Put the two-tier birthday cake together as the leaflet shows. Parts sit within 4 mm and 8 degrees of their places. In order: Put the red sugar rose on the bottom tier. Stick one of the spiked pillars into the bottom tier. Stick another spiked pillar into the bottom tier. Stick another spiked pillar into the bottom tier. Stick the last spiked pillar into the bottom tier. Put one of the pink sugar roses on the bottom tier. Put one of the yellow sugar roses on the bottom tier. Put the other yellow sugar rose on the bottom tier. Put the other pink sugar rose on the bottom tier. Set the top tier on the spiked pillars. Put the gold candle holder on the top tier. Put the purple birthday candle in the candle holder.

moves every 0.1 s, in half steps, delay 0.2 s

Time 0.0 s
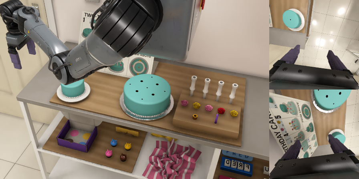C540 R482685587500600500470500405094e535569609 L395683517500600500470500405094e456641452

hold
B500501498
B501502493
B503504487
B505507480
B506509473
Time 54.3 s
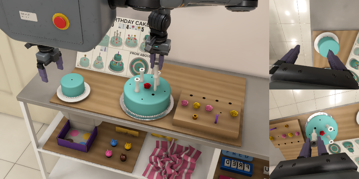C540 R527697525500600500405500530023e588601492 L414717537504600498548500588094e344617555

hold
hold
R502512501
R502524501
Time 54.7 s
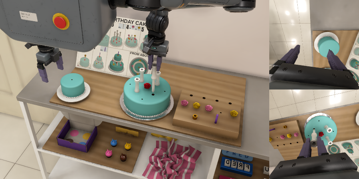C540 R526698525500600500404500530023e587603494 L414717537504600498548500588094e344617555

R500528500
R500530500
R500544500
R499562498e491524504
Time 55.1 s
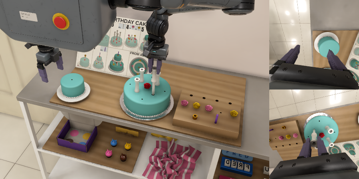C540 R526703525500600500405500530023e586605494 L414717537504600498548500588094e344617555

R500570500
R502564501
R500546500
R500526500
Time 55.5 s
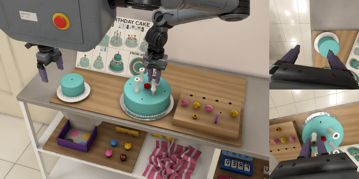C540 R526717525500600499405500530023e584610495 L414717537504600498548500588094e344617555

R500512500
hold
R500500500
hold
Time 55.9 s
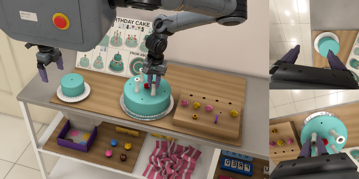C540 R526722525500600500404500530023e582614494 L414717537504600498548500588094e344617555

R500500500500500500515
hold
hold
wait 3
R500496500500500500505
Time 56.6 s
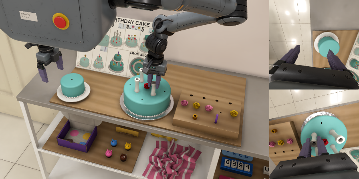C540 R526722525500600500404500530030e582614494 L414717537504600498548500588094e344617555

R500478500
R504460501
R520458497
R540468493
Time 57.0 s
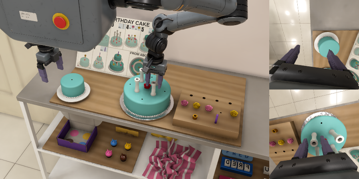C540 R526720525500600500404500530043e583613494 L414717537504600498548500588094e344617555

R570486487e531464451
R594504484
R603522482
R595540482
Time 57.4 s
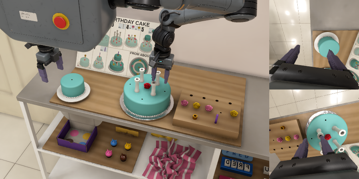C540 R535713524500600500404500530043e588607487 L413717537504600498548500588094e344617555

R582562484
R566574488
R540570493e491524508
R515556498e491520516
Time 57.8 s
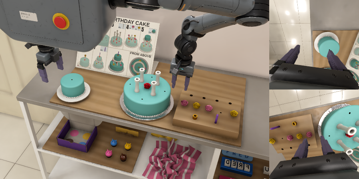C540 R556722520500600500405500530043e592605475 L414717537504600498548500588094e344617555

R504532501
hold
hold
hold
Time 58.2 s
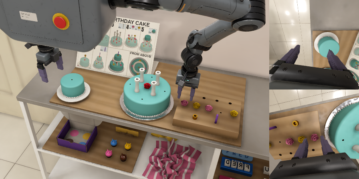C540 R561734519500600500404500530043e590609477 L414717537504600498548500588094e344617555

hold
hold
R500514500
R500528500
R498538499
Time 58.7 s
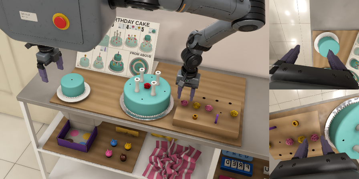C540 R561734519500600500404500530043e590609477 L414717537504600498548500588094e344617555

R500542500
R500536500
R500524500
hold
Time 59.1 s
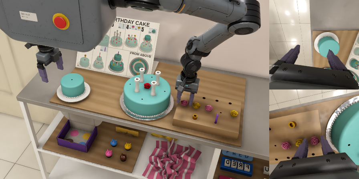C540 R561742519500600500404500530043e588614480 L414717537504600498548500588094e344617555

R500502500
R500500500500500500483
hold
hold
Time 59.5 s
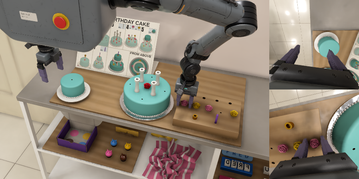C540 R561745519500600500404500530043e587616481 L414717537504600498548500588094e344617555

hold
hold
hold
R500496500
R500482500
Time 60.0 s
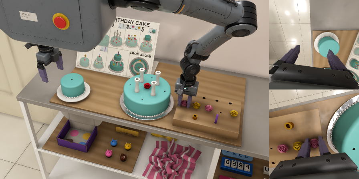C540 R561745519500600500404500530030e587616481 L414717537504600498548500588094e344617555

R500462500
R499442502e517464484
R497428503e520456481
R483426508500500500500e515464486
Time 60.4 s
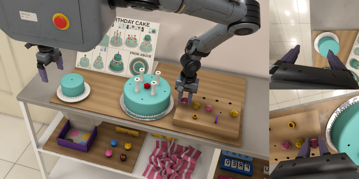C540 R561741519500600500404500530030e588613479 L414717537504600498548500588094e344617555

R467432513e509474496
R449448525e498490520
R435466529e490502541
R428488533
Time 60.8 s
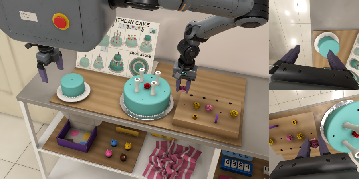C540 R556724522500600500405500530030e591605476 L414717537504600498548500588094e344617555

R430506532
R450516521
R474520511
R493514504
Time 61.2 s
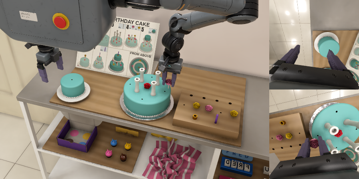C540 R543721528500600500405500530030e588608487 L414717537504600498548500588094e344617555

R498504501
hold
hold
R500510500
R500522500
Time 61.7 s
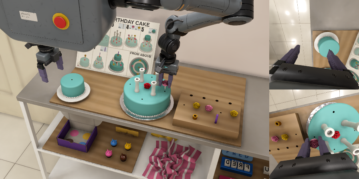C540 R539724529500600500404500530030e585611490 L414717537504600498548500588094e344617555

R500532500
R500534500
R500530500
R500522500
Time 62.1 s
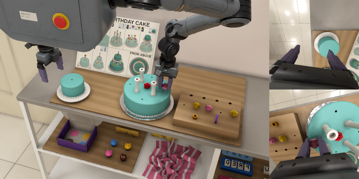C540 R539729529500600500404500530030e584613491 L414717537504600498548500588094e344617555

R500512500
hold
hold
R500500500500500500513
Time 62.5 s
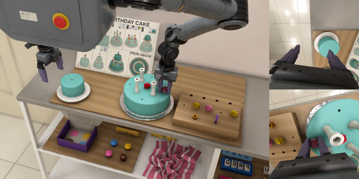C540 R539733529500600500405500530030e583616491 L414717537504600498548500588094e344617555

hold
hold
hold
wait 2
R500496500
